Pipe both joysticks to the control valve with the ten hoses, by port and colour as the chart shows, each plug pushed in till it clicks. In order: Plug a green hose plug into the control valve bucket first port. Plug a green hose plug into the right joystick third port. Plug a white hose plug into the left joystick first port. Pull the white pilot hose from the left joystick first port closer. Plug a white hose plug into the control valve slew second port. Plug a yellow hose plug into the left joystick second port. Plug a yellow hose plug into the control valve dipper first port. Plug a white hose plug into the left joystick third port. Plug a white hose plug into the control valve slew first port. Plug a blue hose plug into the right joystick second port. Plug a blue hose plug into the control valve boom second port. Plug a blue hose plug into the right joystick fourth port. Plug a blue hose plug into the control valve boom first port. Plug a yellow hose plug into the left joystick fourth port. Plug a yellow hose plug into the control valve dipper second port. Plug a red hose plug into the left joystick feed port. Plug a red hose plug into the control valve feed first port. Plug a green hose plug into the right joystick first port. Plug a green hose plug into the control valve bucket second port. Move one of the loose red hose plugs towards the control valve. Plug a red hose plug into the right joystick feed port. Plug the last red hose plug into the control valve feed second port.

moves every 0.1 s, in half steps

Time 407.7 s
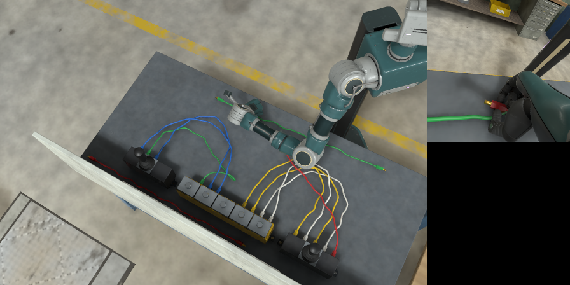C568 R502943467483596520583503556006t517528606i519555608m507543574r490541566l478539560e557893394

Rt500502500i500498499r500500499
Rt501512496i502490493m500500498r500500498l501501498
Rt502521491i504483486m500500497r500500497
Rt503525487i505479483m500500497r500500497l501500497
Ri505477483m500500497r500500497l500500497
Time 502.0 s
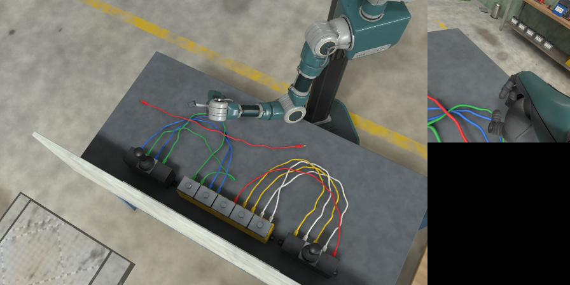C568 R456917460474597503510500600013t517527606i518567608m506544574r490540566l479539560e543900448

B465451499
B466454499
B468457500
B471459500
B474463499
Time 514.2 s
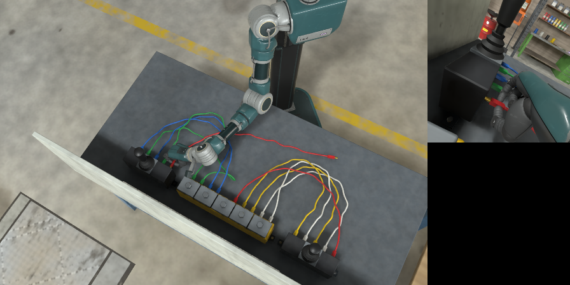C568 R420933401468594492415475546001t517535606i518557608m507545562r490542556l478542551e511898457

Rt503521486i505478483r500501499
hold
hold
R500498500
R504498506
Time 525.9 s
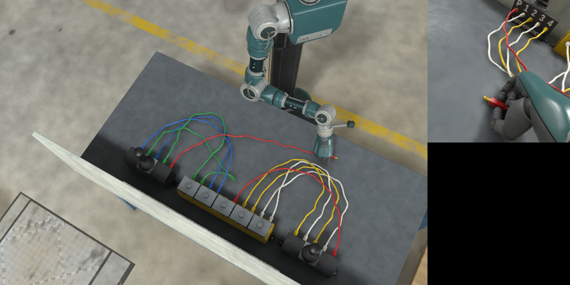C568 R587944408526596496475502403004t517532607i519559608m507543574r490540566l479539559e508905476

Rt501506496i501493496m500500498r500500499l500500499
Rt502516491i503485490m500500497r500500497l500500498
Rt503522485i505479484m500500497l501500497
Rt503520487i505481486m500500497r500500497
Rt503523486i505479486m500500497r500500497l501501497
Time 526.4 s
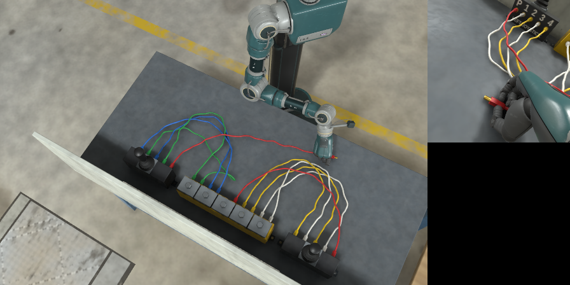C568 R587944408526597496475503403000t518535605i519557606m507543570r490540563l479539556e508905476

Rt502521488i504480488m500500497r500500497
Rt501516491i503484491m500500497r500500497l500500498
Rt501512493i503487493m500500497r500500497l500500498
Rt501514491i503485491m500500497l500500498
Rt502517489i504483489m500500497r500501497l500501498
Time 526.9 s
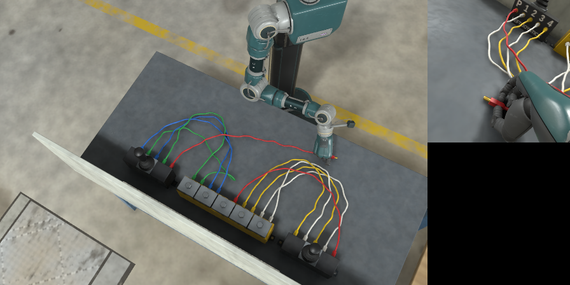C568 R587943408526596496475502403001t518535606i518557607m507544566r491540558l479540553e508905476

Rt502520487i504481487m500500497
Rt503522485i505479485m500501498l500501499
Rr499501499l500501499
Rm500501499
Rr499502499
hold
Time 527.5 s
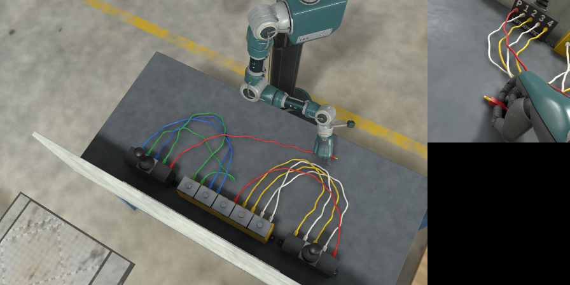C568 R587943408526596496475502403001t518535606i518557607m507545563r490542556l478541551e508905476

hold
R501494503
R501486503500502500500
R497470501500510500500e502498486
R493454501500520500500e504494476
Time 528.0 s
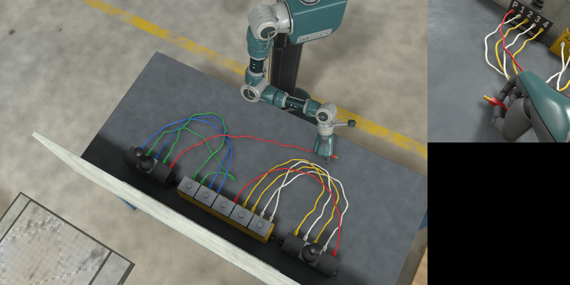C568 R587940408526596495472503404001t519535606i518557608m507545562r490542556l478541551e508905475

R479442498500530500500e510496482
R466436494499536502500e514500493
R447440491499538502500
R432450486499538502500
R420464484500538500500
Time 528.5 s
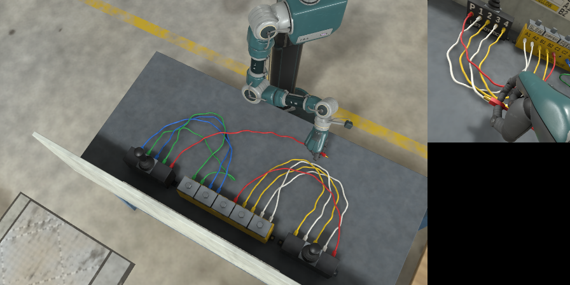C568 R576926405523597487444502417001t519535606i518557608m507545562r490542556l478541551e510905473

R415476481500538500500e479498504
R413482481497538501500e481498505
R413484481499536502500e488502512
R414490483499536502500e491502511
R414492483499538502500e488500503
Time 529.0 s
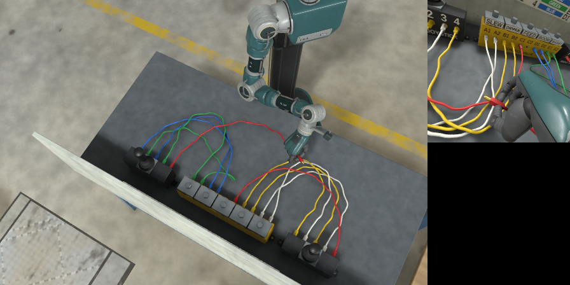C568 R552921399517596480419502441001t519536606i518557608m507545562r490542556l478541551e506905475

R413494481499538502500e486498498
R413496481499538502500t501521486i505478484e497500503
R415498481499538502500
R414498483499538502500
R413498481499538502500
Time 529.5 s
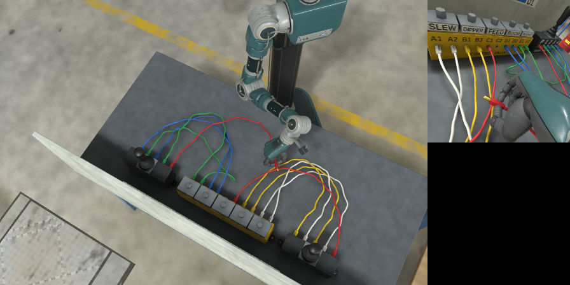C568 R526921393508597475403502476001t518535606i519557608m507545562r490542556l478541551e504904476

R413496481499538502500
R413496481499538502500e514498488
R415496481499538502500e515498485
R415498481499538502500
R413502479499538502500
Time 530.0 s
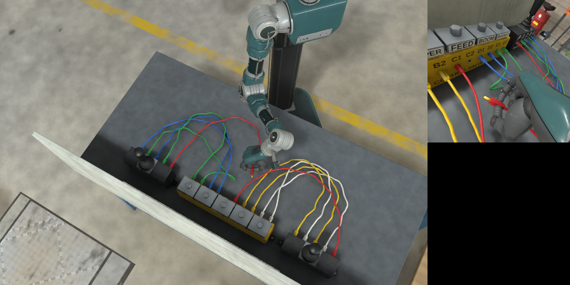C568 R502920386498597474401501511001t518535606i519557608m507545562r490542556l478541551e505904472

R418514474499538502500t501518489i504481486r500501499l500501499
R427526472499536502500t501517490i504482487
R445534470499536502500t500515491i503484488
R463536474500536500500t501517490i504482487
R480530481500532500500t501519488i504480485l500500501e512482457
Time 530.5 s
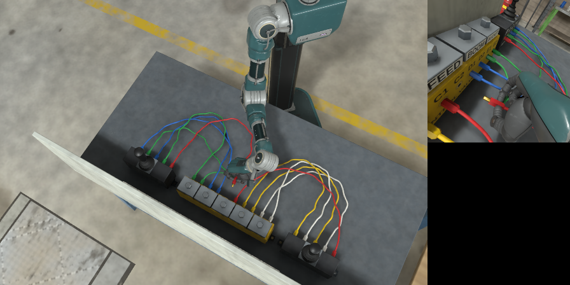C568 R486929378490597477410501543001t518535606i519557608m507545562r490543555l478542550e507900461

R490522487499526502500t502522486i505478483r500500501e499484467
R495512496499516502500i505478483
Rt501518489i504481486l501500500
Rt501514492i504485489m500501498r500501498l500500499
Rt500509495i502488492
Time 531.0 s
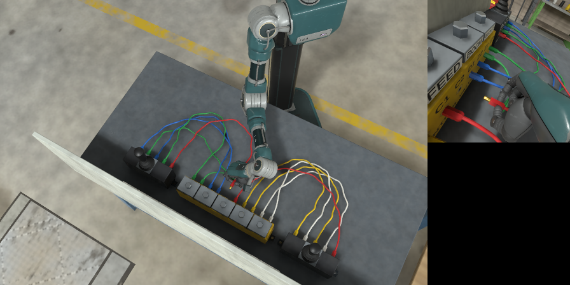C568 R485931377487597478414500551001t518535606i519557608m507545561r490544555l478543550e507898457

R500498500i503489493m500500499r500500499
R496496494507498494500i501489493m500500501l501500500
R494494489513498490500i495491495r500500501
R493494486516498487500
R492496484516498487500
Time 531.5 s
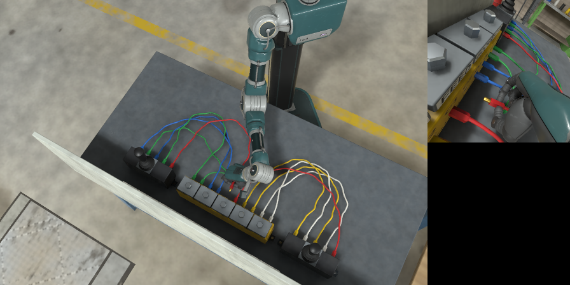C568 R484931375494599487414501550002t516535606i519557608m507546562r490544555l478543550e507895452

R488498477509498493500t503509495i501489492l500499501
R486502470
R486500472
R487498479500500500500t502511495i503488492
R491498485t501509496i502489493
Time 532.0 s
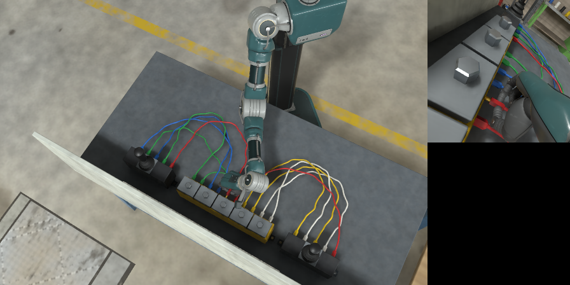C568 R480931368496599490413501550002t518535606i518557608m507546562r490544556l478542551e506890444

R494498489
R496496494
R497498497
hold
Rt502511494i503488492m500499501
Rt502514493i503486491
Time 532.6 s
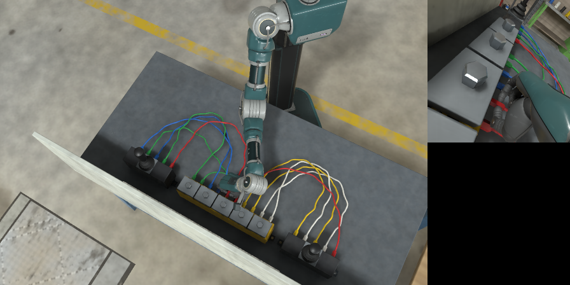C568 R479931366496599490413501550002t517534606i518557608m507545562r490544556l478542551e506888442

Rt503516491i504484488
R500498500t503519489i505481486
R498500495497506503500t503522487i505479484
R494500489494512504500t503523486i505479483
R493500486491514505500
R494502484494514504500t505522486
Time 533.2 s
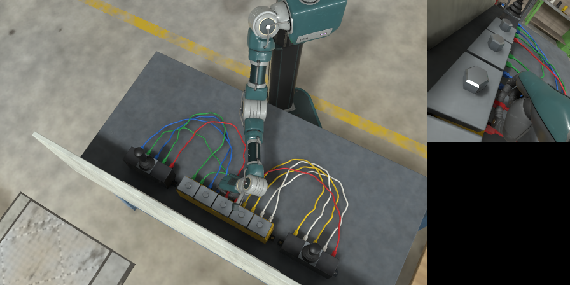C568 R479931365493599487417501555001t515535606i518558608m507545563r490544556l478542551e507887440

R494500484499514502500
R494500484503512499500i505478482
R493500486503510497500t506522485
R495498487505508498500
hold
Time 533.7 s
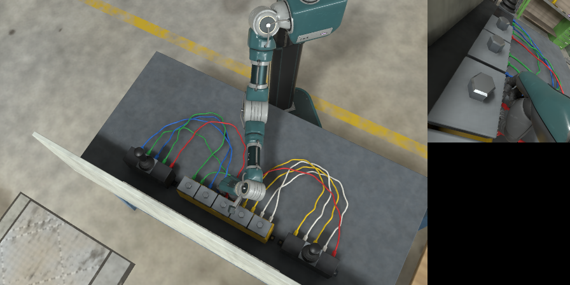C568 R478931364494599490422501563000t512536606i519558609m507545563r490544556l478542551e508882435

hold
hold
R495496491503496499500
R492494492505492498500
R492492494506490496500
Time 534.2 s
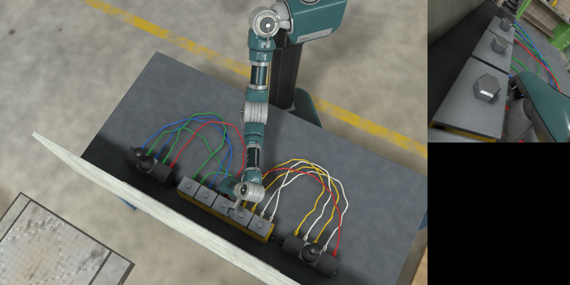C568 R478931363495600493421501561000t512536605i519558609m507545563r490544556l478542551e508881434

R494490498506490496500
hold
hold
R499494502492494503500t506517489i503482487
R502498505486490507500t502506497i501493496
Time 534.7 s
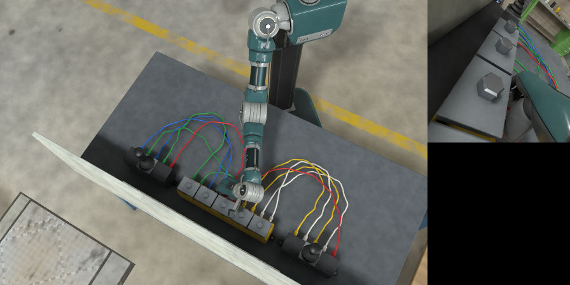C568 R478931363497600494417501556000t513536606i519558609m507545563r490544556l478542551e507883435

R505500509488488508500t500499500i500501500
R509502510491488505500t499499500
R509502510t499498500i500502500
R507502509500496500500t499497500i499503500
R507500509503498497500t499496500i499504500
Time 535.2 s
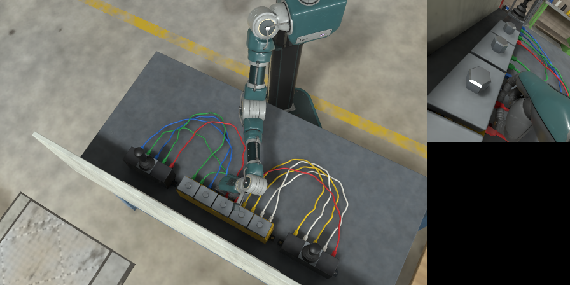C568 R478931364494599486413501550003t513534606i519559608m507545563r490544556l478542551e506888442

R509498510505500498500t499496500i499505500
R509490510t499496500
R510478513i500504501
R512460523501500498500t502501500i500501500m500499503r500499502l500500501
R519448532t504502501i500499500m500499506r500497504l501497503e511514515
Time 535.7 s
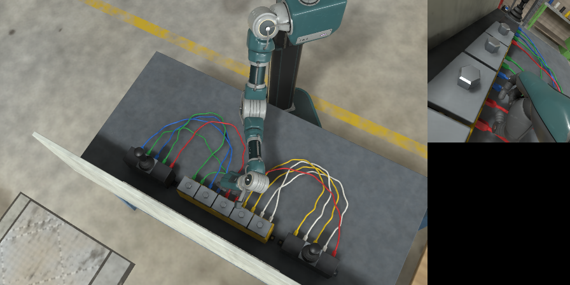C568 R481927367495599489413501550010t512530606i518564609m507544563r490543556l478542551e507889443

R528440542497500501500i500498499m500500506r500498507l501499504e558522522
R533438551494500504500t503501500m500500506r500500504l501498504e594526529
R537442561493500506500m499500506r500500502l501500505e600522536
R538446564492502508500t502500500r500500502e588518539
R537450566492502510500e576514541
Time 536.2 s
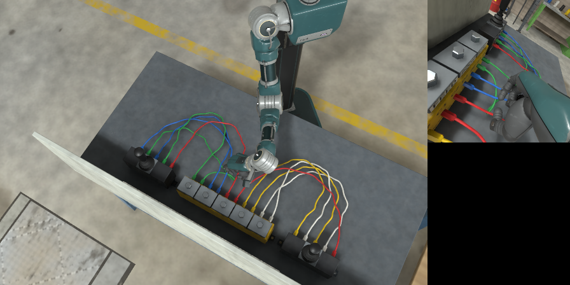C568 R488911381493598483413502550006t517532606i518563608m506543573r490541562l479539558e526895452

R537452566492502510500m500500501r500500502l500500502e567512541
R534458558492502508500r500500502e554508536
R528466547493500506500e542504529
R517480527r500499501
Rr500499501
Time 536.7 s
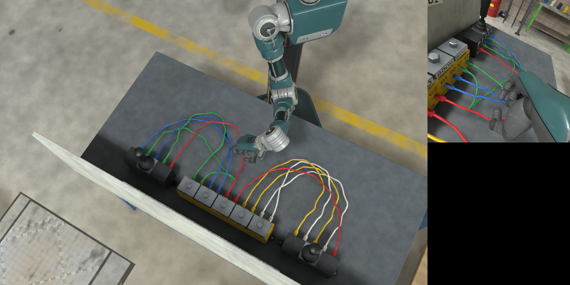C568 R495901393488596477413501550007t518532606i518563608m506543574r490541565l479539560e539898461

hold
hold
R504494506t500497500i499503500
R507490509t499491500i498508500e509496499
R508488512t499487501i498513500e515496500
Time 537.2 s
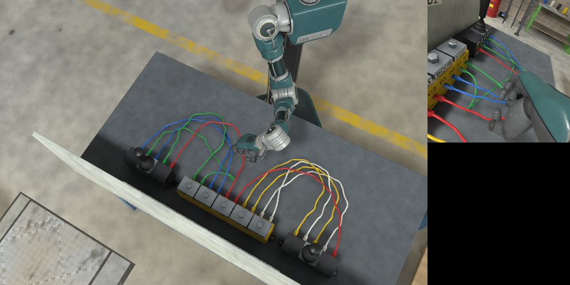C568 R496901394487597477413501550011t517528606i517566608m506543574r490540566l479539560e540898462

R508486512t498486505i498516505e515494500
R509486515t497484512i498517513e515496500
R509486515t498485515i499511515e515496500
R509486515t500489512i500505510e513496499
R508486512t502496506i500504505e513494501
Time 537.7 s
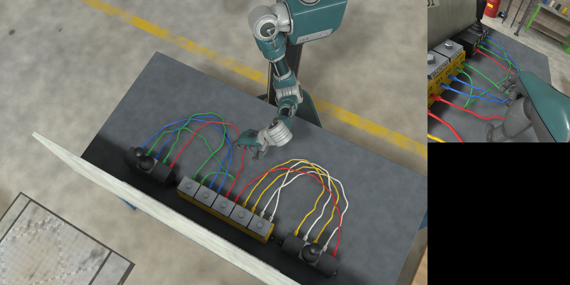C568 R498897397487597477413501550046t515505622i515588624m506543574r490540566l479539560e544897462

R506488511i500503502e511494500
R505492509t500499501
R504494506
hold
hold
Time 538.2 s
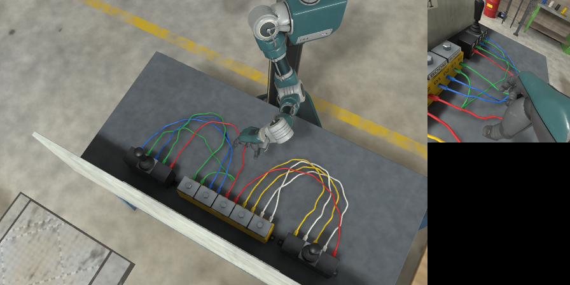C568 R498895398487596477413501550049t515503625i515591626m506543574r490540566l479539560e546896463

hold
hold
hold
hold
hold
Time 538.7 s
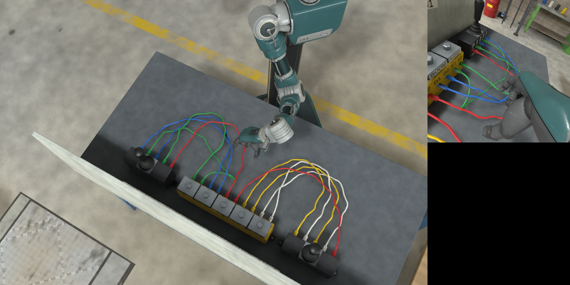C568 R498895398487596477413501550049t515503625i515591626m506543574r490540566l479539560e546896463

hold
hold
hold
hold
hold
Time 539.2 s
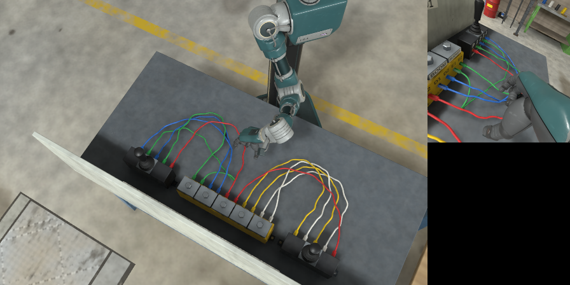C568 R498895398487596477413501550049t515503625i515591626m506543574r490540566l479539560e546896463

done
